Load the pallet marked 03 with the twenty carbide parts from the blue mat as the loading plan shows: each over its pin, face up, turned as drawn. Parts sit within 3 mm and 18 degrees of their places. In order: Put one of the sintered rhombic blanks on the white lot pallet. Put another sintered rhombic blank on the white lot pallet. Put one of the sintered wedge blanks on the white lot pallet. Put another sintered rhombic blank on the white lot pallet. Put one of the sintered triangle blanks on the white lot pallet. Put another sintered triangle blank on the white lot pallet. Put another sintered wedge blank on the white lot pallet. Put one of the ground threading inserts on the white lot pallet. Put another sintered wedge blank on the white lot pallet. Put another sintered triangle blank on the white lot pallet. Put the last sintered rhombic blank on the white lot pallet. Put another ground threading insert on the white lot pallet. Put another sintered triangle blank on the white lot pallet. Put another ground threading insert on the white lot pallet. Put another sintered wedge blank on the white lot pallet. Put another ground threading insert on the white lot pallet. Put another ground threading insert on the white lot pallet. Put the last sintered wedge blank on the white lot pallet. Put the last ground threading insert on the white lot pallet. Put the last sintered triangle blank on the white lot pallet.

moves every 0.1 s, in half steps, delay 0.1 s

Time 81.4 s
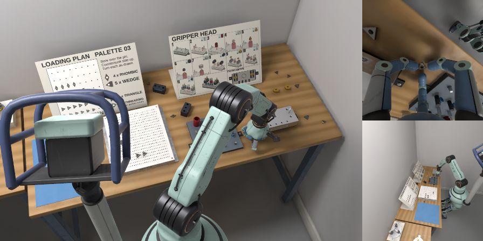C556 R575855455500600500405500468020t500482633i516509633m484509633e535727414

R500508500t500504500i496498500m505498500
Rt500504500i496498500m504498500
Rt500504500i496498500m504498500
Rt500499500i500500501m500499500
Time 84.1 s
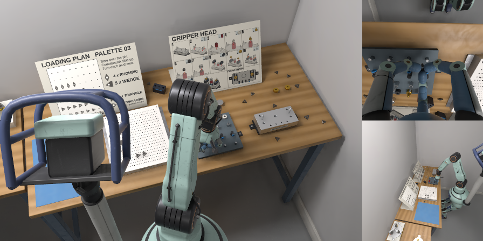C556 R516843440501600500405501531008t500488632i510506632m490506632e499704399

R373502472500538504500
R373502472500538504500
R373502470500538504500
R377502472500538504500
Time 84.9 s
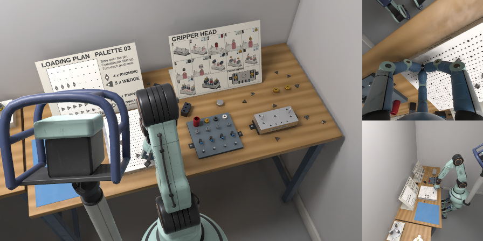C556 R470844429501600500431501572008t500488632i510506632m490506632e481703395

R498512500
R500506500
hold
hold
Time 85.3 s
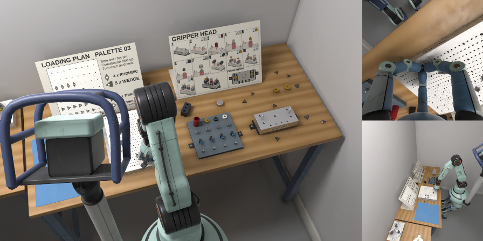C556 R470846429500600500432500573008t500488632i510506632m490506632e481704396

R500506502
R500510504
R500512502
R500512500
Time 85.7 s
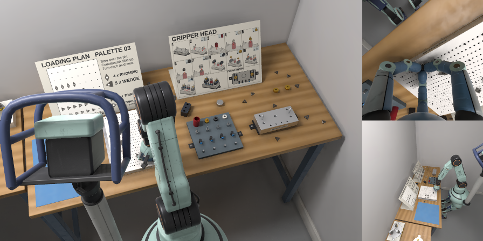C556 R470848429500600499432500573008t500488632i510506632m490506632e480705398

R500508500
R500504500
hold
hold
R500500500
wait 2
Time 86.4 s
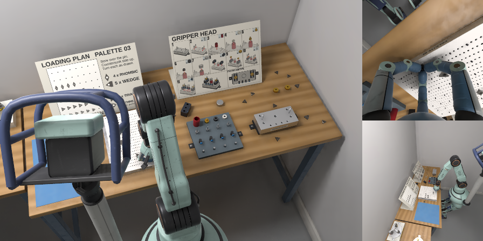C556 R470849429500600500432500573008t500488632i511506632m490506632e480706399

hold
Rt500502499i497498498m504498498
R500502500t500501500i499500500m501500500
Rt500498500i502501500m498501500
Rt500496500i504502500m496502500
Rt500491500i508504500m492505500
Rt500491500i508504500m491505500
Ri506503501
Rt500497501i503502501
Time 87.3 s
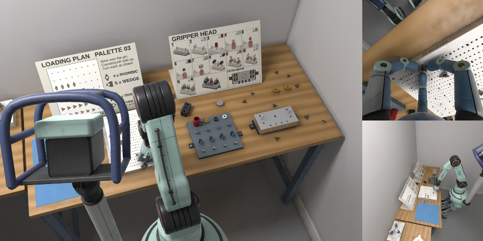C556 R470849429500600500432500573023t500480632i517509632m484510632e480706399

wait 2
Ri501501501
R500498500
R498494500i502501501
R498486500i501501501
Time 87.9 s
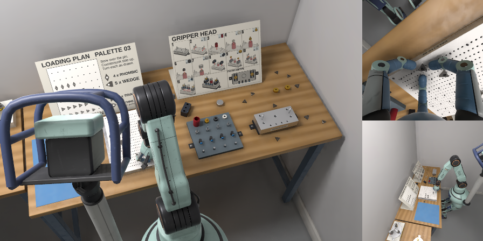C556 R470848429500600499432500573030t500477633i520511633m480511632e480705398

R490480506i500501500
R467478514i499500500
R437482525
R406488538
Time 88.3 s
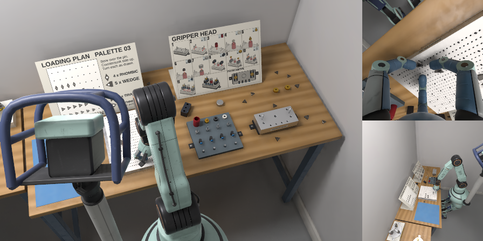C556 R464844431500600500432500573030t500477633i520512633m480511632e478704396

R388494545
R382498547
R382500549
R380500548
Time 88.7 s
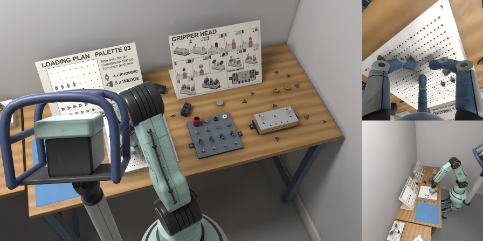C556 R440843441501600499432501573030t500477633i519512633m480511632e467711401

R380506548
R382514549
R396524543
R429534529
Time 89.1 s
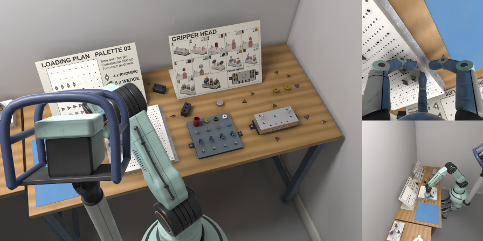C556 R417844450501600499432501573030t500477633i519512633m480511632e456719406

R461538516
R484530507
R496518502
R500510500
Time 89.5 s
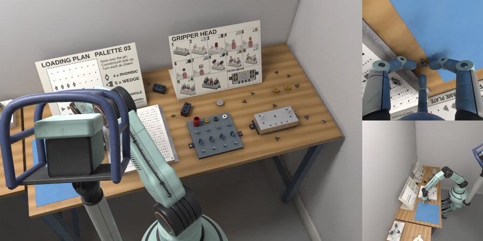C556 R406851454501600499432501573030t500477633i519512633m480511632e449728410

R502506500
hold
hold
hold
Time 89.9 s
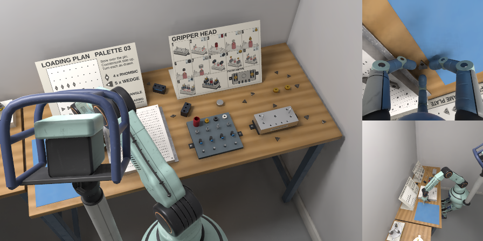C556 R406853454500600500432500573030t500477633i519512633m480511632e449729411

R502506502t500505500i495497500m504498501
R502514502500502500500
R502518502m504498500
R500514502t500504500i495497500m505497500
R500508500t500504500i495497500m505497500
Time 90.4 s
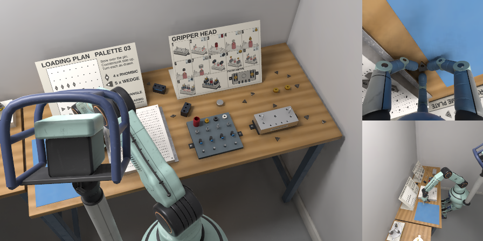C556 R406855455500600500432500574021t500482633i515509633m484510633e448730412

Rt500504500
Rt500504499i496497500m505497499
Rt500500499i499499499m502499498
Rt500502497i496497496m505497496
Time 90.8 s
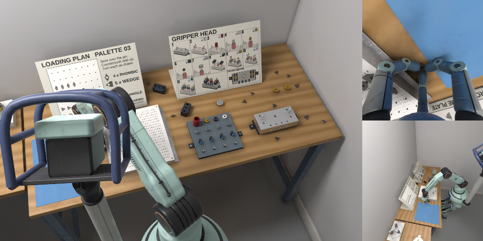C556 R406856455500600500432500574012t500485633i511507633m488507633e448730412

hold
Ri496498497
hold
Rt500503499i496497498
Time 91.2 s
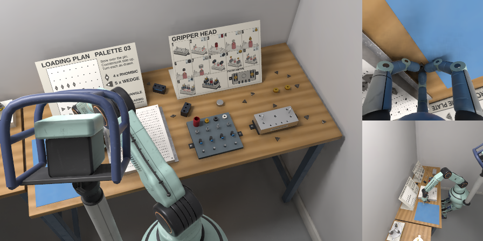C556 R406856455500600500432500574012t500485632i511507631m488506632e448731412

R500500500
R500498500
R500496500
R500494500t500503498i495497497m505498497
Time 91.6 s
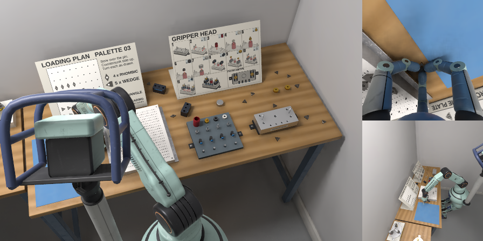C556 R406856455500600500432500574011t500485632i511506632m488506632e448730412

R500488500t500504498i495497496
R502478498500502500500
R512462499500512500500
R530450497500524500500
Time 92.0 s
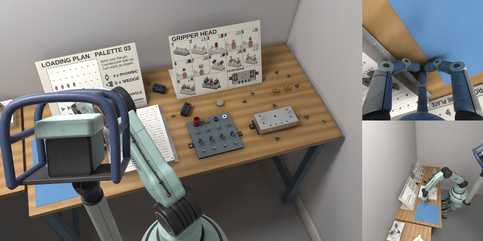C556 R407852454500600500434500575011t500485632i511506632m488506632e450727410

R564452495500552500500
R594466492500578500500
R611482491498590500500
R611496491498590500500
